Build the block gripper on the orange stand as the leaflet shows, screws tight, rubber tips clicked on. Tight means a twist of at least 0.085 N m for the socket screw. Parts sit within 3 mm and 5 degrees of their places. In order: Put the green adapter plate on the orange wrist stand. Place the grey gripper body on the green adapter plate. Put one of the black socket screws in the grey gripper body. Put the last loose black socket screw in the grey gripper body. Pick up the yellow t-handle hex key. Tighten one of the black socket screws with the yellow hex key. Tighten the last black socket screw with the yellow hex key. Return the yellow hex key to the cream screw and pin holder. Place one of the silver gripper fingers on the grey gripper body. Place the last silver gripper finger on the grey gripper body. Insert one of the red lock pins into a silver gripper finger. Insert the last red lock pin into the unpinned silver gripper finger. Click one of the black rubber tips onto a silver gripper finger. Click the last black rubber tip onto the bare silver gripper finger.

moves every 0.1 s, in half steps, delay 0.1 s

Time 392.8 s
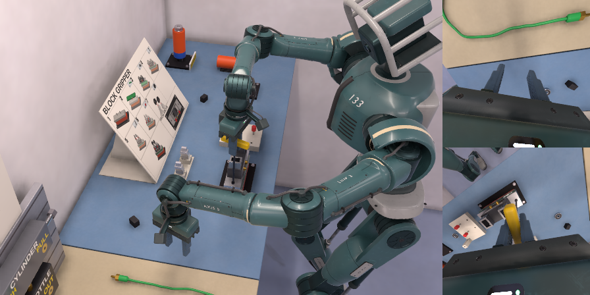C542 R515735512499600500464499407015e531691584 L479768451501600500416501554046e548699427

R499502498500380500500
R500508500500382500500
R501512502500392500500
R500508500500432500500
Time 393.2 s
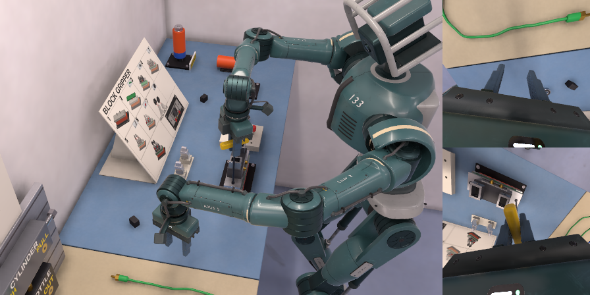C542 R515736512500600500550500413015e531693584 L479768451501600500416501554046e548699427

R500506500500476500500
hold
hold
R500504500500550500500
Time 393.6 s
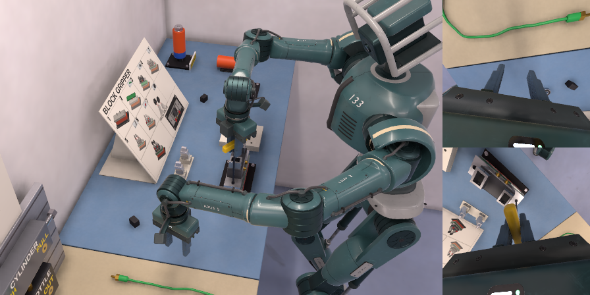C542 R515736512499600500566500425015e531694584 L479768451501600500416501554046e548699427

R500502500500600500500
R500502500500620500500
R500502500500616500500
R500502500500588500500e501492502
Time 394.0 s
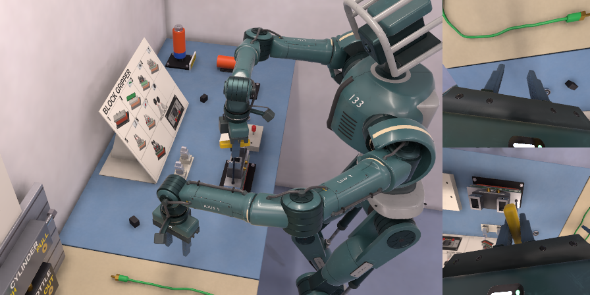C542 R515736512499600500504500400015e531693584 L479768451501600500416501554046e548699427

R500500500500492500500
hold
hold
hold
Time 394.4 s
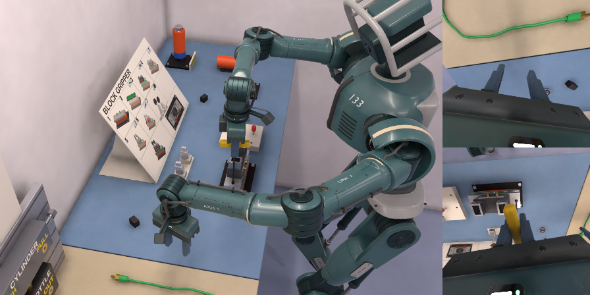C542 R515736512499600500498500400015e531693584 L479768451501600500416501554046e548699427

hold
R500500500500506500500
R500496500500512500500
R497474499500504500500
R497448502500488500500
